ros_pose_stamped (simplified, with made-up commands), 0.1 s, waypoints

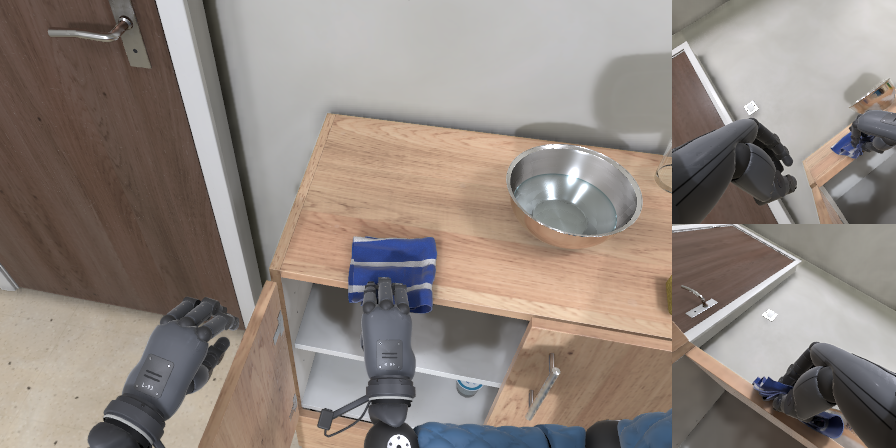R 549 -334 809, 47 -81 -34, 17 -29 94, 0, tips 16 37 124, 24 52 125, 6 53 126, -13 48 121. L 661 -132 888, 12 -76 -64, -11 63 -77, 12, tips 17 -32 124, 25 -61 124, 6 -61 124, -14 -61 121. Camera 339 95 1513, 36 -55 -75, -85 -52 -2
right_pose: {position: {x: 0.5493, y: -0.3337, z: 0.8092}, orientation: {x: 0.790, y: 0.213, z: 0.149, w: 0.556}}
right_gripper: {position: 0.0000}
right_thumb: {thumb_x: 0.0158, thumb_y: 0.0373, thumb_z: 0.1243}
right_index: {index_x: 0.0239, index_y: 0.0520, index_z: 0.1254}
right_middle: {middle_x: 0.0056, middle_y: 0.0529, middle_z: 0.1262}
right_ring: {ring_x: -0.0127, ring_y: 0.0482, ring_z: 0.1211}
left_pose: {position: {x: 0.6610, y: -0.1321, z: 0.8883}, orientation: {x: -0.075, y: 0.902, z: -0.423, w: 0.032}}
left_gripper: {position: 0.0123}
left_thumb: {thumb_x: 0.0169, thumb_y: -0.0321, thumb_z: 0.1236}
left_index: {index_x: 0.0248, index_y: -0.0609, index_z: 0.1245}
left_middle: {middle_x: 0.0056, middle_y: -0.0610, middle_z: 0.1244}
left_ring: {ring_x: -0.0139, ring_y: -0.0614, ring_z: 0.1212}

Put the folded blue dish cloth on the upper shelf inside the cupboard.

right_pose: {position: {x: 0.5435, y: -0.3187, z: 0.8116}, orientation: {x: 0.790, y: 0.213, z: 0.150, w: 0.555}}
right_gripper: {position: 0.0009}
right_thumb: {thumb_x: 0.0185, thumb_y: 0.0564, thumb_z: 0.1176}
right_index: {index_x: 0.0230, index_y: 0.0378, index_z: 0.1196}
right_middle: {middle_x: 0.0056, middle_y: 0.0441, middle_z: 0.1226}
right_ring: {ring_x: -0.0129, ring_y: 0.0460, ring_z: 0.1207}
left_pose: {position: {x: 0.6606, y: -0.1324, z: 0.8895}, orientation: {x: -0.077, y: 0.902, z: -0.423, w: 0.033}}
left_gripper: {position: 0.0118}
left_thumb: {thumb_x: 0.0172, thumb_y: -0.0328, thumb_z: 0.1235}
left_index: {index_x: 0.0251, index_y: -0.0609, index_z: 0.1245}
left_middle: {middle_x: 0.0056, middle_y: -0.0610, middle_z: 0.1243}
left_ring: {ring_x: -0.0141, ring_y: -0.0618, ring_z: 0.1214}
